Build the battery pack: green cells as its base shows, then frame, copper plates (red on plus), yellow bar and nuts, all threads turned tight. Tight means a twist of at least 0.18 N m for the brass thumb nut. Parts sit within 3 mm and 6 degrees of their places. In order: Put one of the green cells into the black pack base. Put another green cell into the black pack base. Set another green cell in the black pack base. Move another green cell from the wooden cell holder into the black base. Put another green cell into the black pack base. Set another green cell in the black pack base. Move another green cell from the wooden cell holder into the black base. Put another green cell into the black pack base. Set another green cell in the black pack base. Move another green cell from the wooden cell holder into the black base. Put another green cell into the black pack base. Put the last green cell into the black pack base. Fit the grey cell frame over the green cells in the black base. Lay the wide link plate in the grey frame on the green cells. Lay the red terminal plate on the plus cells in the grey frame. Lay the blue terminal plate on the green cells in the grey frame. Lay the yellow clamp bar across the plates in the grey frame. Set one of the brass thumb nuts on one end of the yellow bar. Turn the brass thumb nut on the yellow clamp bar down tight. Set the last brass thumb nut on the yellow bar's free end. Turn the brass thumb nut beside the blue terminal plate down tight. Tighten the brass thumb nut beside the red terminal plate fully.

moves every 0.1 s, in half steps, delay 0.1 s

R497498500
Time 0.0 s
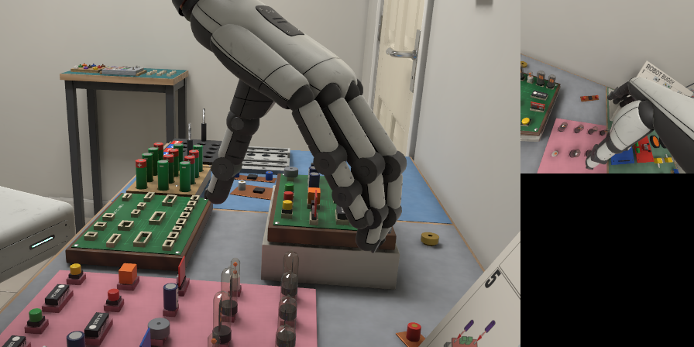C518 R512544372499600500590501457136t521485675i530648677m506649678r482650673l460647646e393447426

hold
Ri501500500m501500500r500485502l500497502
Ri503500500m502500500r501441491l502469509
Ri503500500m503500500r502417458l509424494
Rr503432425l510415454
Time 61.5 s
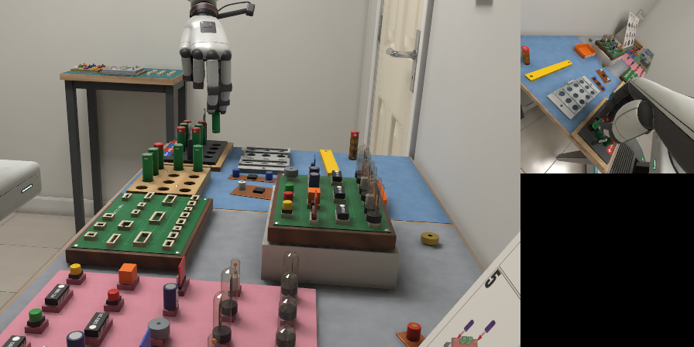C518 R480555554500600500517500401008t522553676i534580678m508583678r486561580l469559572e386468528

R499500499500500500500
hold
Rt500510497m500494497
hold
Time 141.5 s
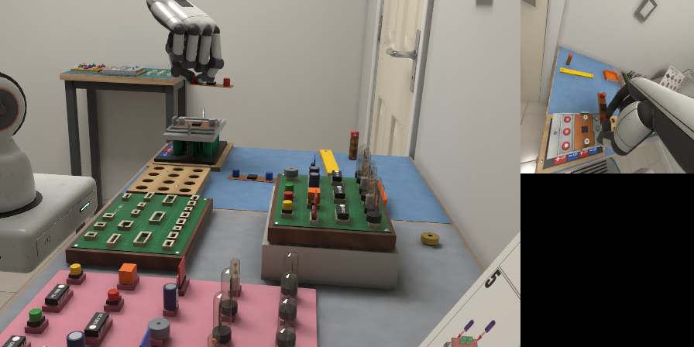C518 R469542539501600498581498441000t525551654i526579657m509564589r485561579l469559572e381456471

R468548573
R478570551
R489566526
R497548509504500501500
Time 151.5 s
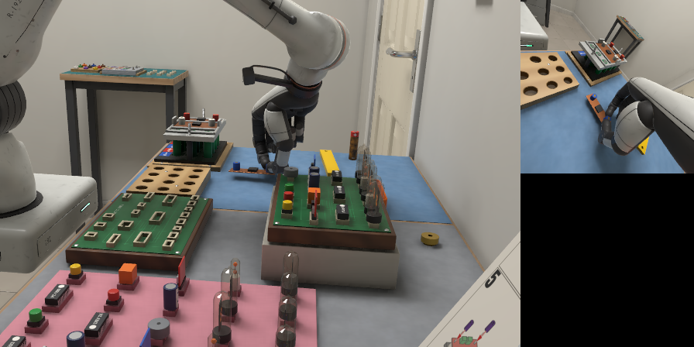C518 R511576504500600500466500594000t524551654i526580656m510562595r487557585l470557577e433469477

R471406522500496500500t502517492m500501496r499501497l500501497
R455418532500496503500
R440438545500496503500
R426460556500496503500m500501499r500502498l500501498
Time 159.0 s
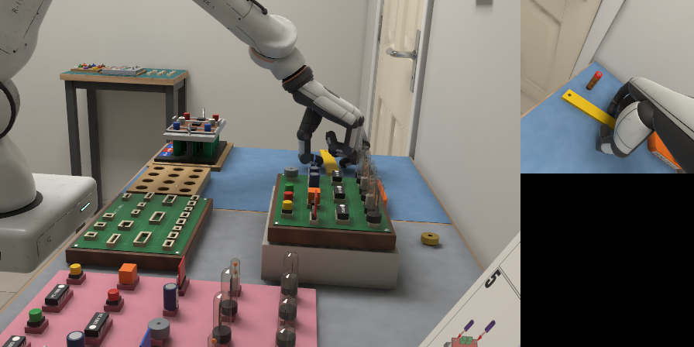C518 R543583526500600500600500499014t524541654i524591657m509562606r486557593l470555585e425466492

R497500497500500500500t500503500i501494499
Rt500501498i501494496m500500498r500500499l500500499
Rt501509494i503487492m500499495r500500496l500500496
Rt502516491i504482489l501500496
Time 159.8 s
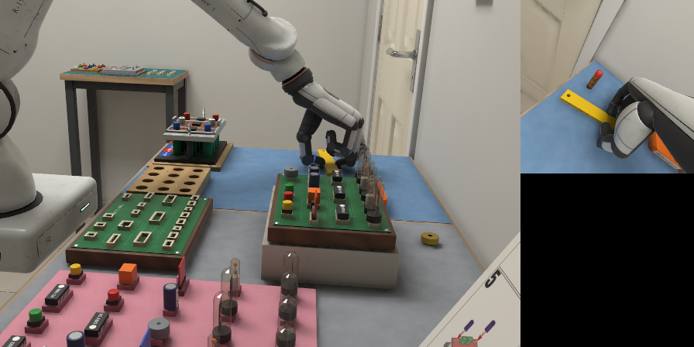C518 R543583526500600500600500499008t524544654i526585656m509562597r486557587l470557578e426466492

Rm500500496r500501496l500501497
R499494499
R499472499m500501496r500501496l500501497
R496442499
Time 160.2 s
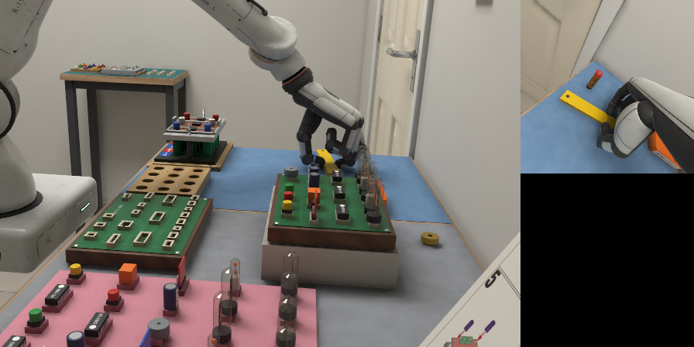C518 R543581526500600500600500499008t524544654i526585657m509562592r486558582l469558574e425465492

R484414499
R470402502500502500500t503520491m500502498r499502499l500501499
R451406505
R431418505499502501500
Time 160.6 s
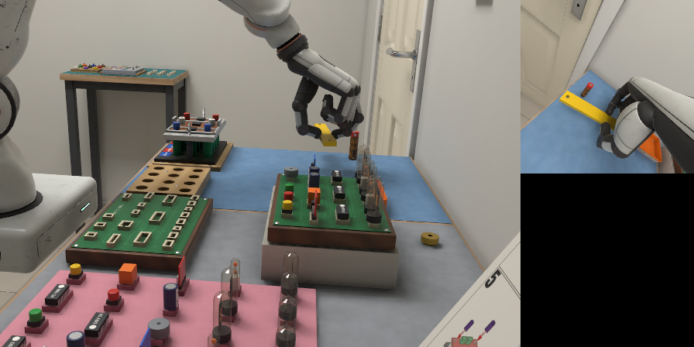C518 R539565526501600500600499498009t525544654i526585657m509564589r486559580l469559573e417462489

R412442507500504503500r500502499
R400462508
R391482509500502503500
R390492510500502503500
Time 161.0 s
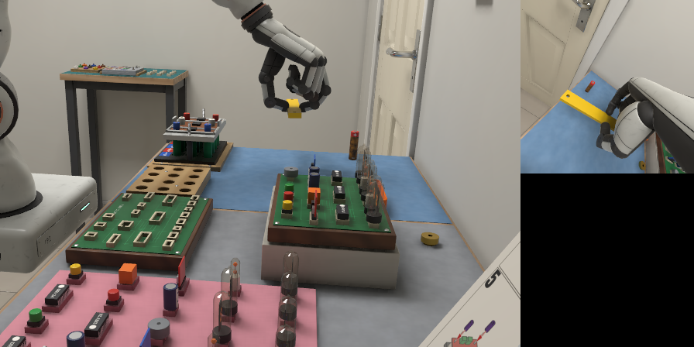C518 R517553528501600500600499495010t525544654i526585657m509564589r486561579l469559572e394456482

R390498510500502503500
R390500510500502503500
R387502510500502503500
R390502510499502504500
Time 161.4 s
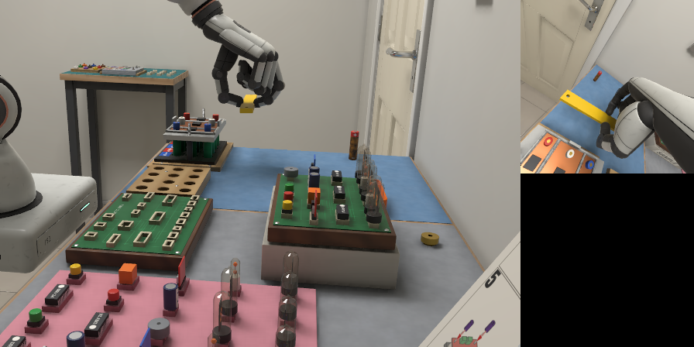C518 R496553531502600500600498494010t525544654i526585657m509564589r486561579l469559572e381456475

R394502509499502504500
R400502508
R425512505
R458520503500500506500
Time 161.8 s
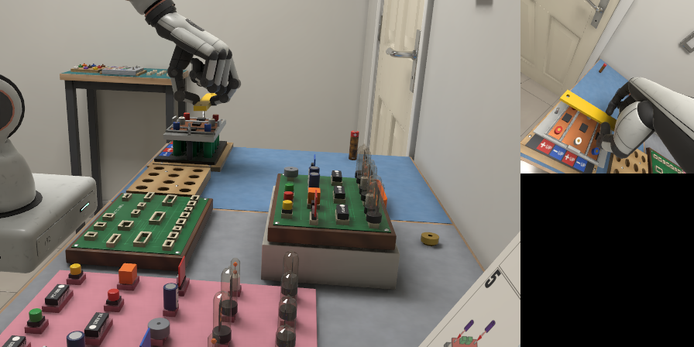C518 R474553533502600500600498492010t525544654i526585657m509564589r486561579l469559572e369459463

R482518502
R493506502
R497502500
R499500499
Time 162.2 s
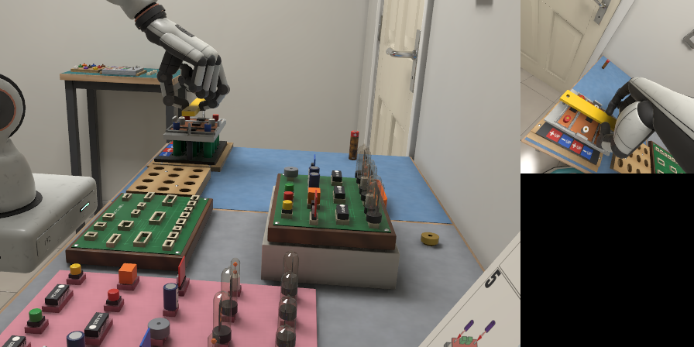C518 R470556533500600500600500492010t525544654i526585657m509564589r486561579l469559572e368459460

hold
hold
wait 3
R501500499
hold
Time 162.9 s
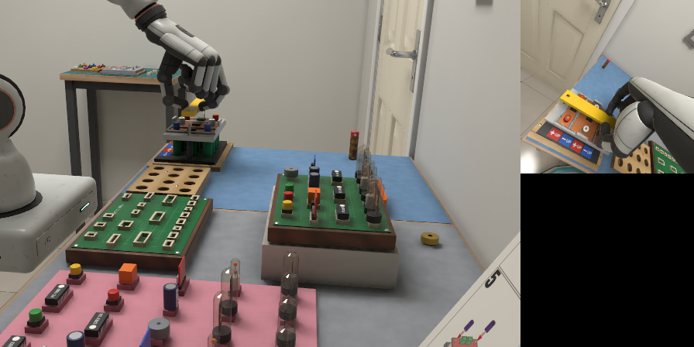C518 R470556533500600500600500492010t525544654i526585657m509564589r486561579l469559572e368459460

R501500499
hold
hold
R501506499504504501500
R501512499507506504500
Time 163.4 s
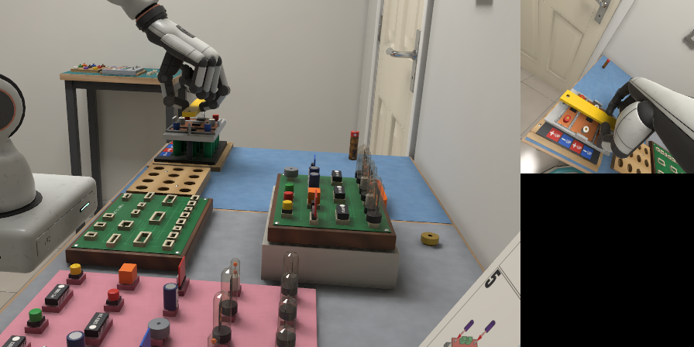C518 R471556533500600500600500492010t525544654i526585657m509564589r486561579l469559572e368459461

R501514499504504504500
R500512500
R500510500
R499510499
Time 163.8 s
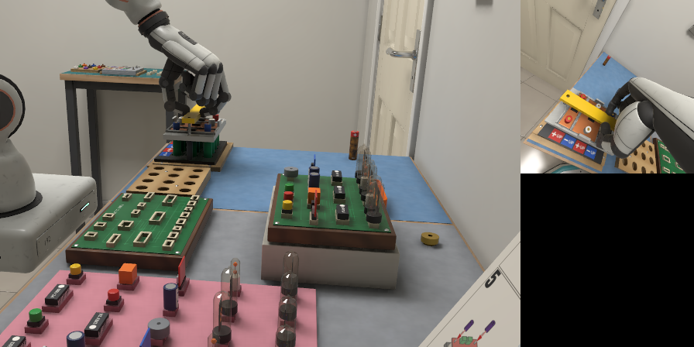C518 R471559533497600503599503489010t525544654i526585657m509564589r486561579l469559572e369459462

R500512497
R500514497
R500512500
R500510500
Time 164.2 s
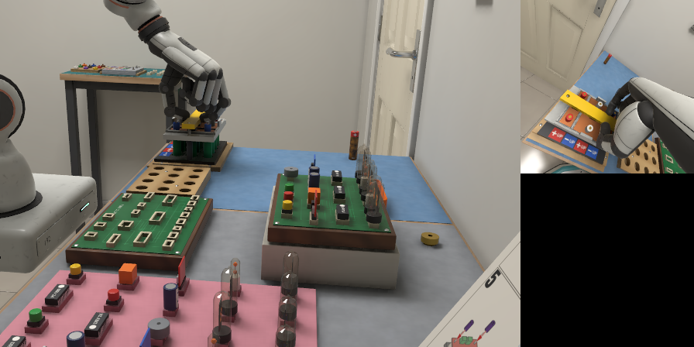C518 R471562533497600503599503489010t525544654i526585657m509564589r486561579l469559572e370458463

R499508499t504521490i503481490
R500506497
hold
hold
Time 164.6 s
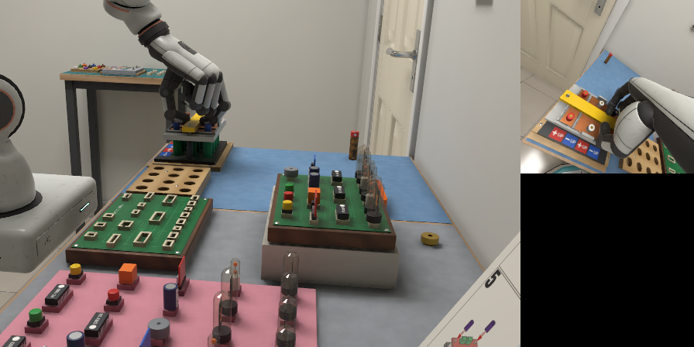C518 R471564533498600503599503489009t526544654i527584657m509564589r486561579l469559572e371458464

hold
R499500499t501511496i500490496
R499498499t499500500i500499500
Rt500499500i500501500
Rt501498500i501502500
Rt500498500i500502500
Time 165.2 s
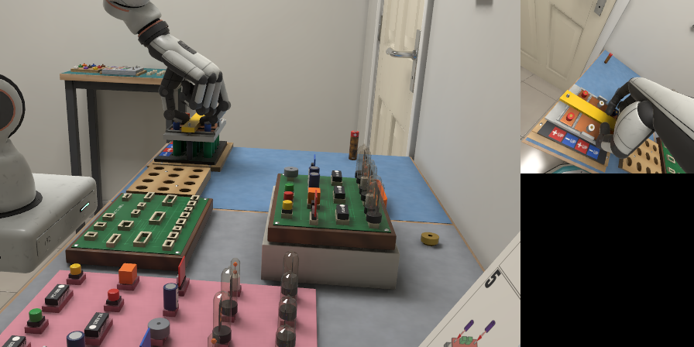C518 R471564533498600503599503489013t526542654i527586657m509564589r486561579l469559572e371458463

Rt500497500i500502500
Rt499494500i499507499m500498506r500498505l501497503
Rt499497500i498507499m500497510l501497505
Rt499500500i498505500m500497511r500497509l501498508
R501490499500504500500t499501500i498503500m500500509r500499506l501499506
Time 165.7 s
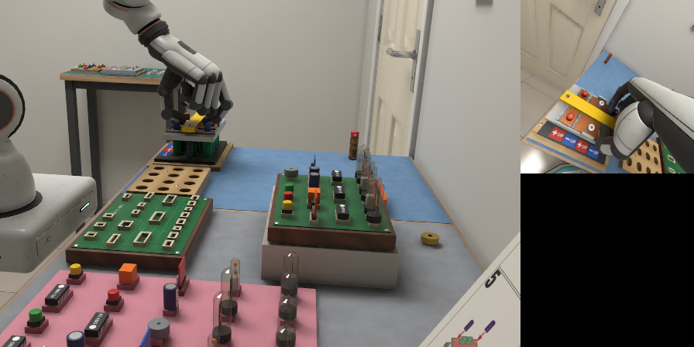C518 R471564533498600503599503489019t525537654i526593656m509562595r486559583l469557575e371458463

R501468496500512500500m500501506r500500505l500500503
R507454487500524500500r500500503l500500502
R521458470500546500500m500500502r500500503l500500503
R532474456499564501500
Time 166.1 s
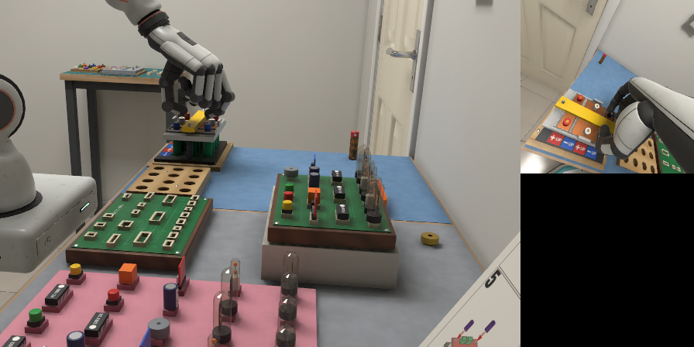C518 R471558532498600503598503480020t524538654i524595656m509562604r486558590l469556581e370458463

R539488449499570501500r500499502l501500502
R539498446499570501500
R540500441499572501500r500499501
R540500441499570501500
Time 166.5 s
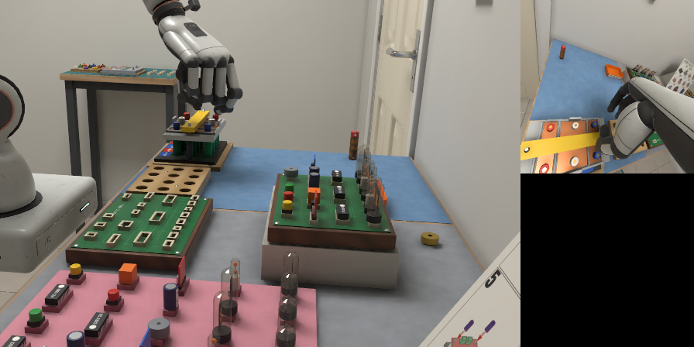C518 R479555522499600505576504435019t524538654i524596656m509562605r486557593l470556584e378456471

R540500441499570501500
R542500443497570503500
R542500443496572501500
R539502443496570501500
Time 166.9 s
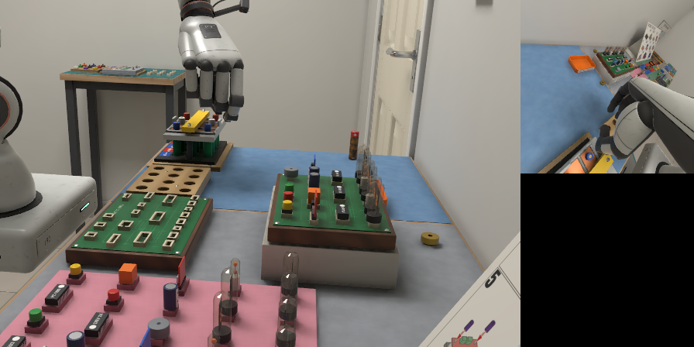C518 R487554510500600505533505406019t524538654i524596656m509562605r486557593l470556584e390456481

R539502443499570501500
R539500443499570501500
R539500443499568501500
R539500443499568501500
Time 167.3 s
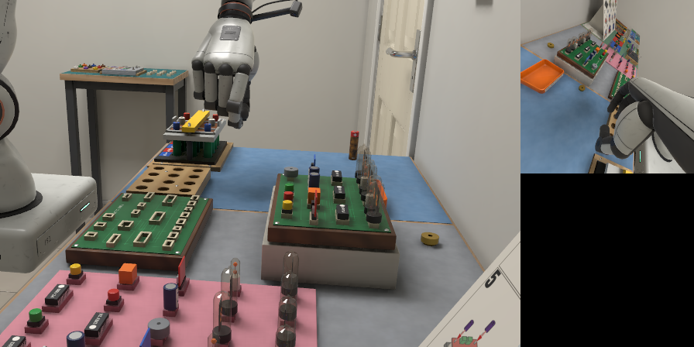C518 R496555498502600504480504402019t524538654i524596656m509562605r486557593l470556584e406458488

R540500441497570503500
R537502444497568503500
R537504444499568501500
R537508444500568500500
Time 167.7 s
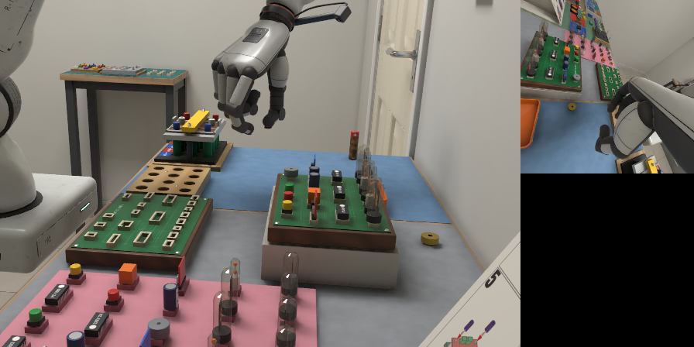C518 R506555485501600502429502429019t524538654i524596656m509562605r486557593l470556584e428467487

R537518444499570501500
R533528449499570501500
R528540457500568500500
R519552466500562500500
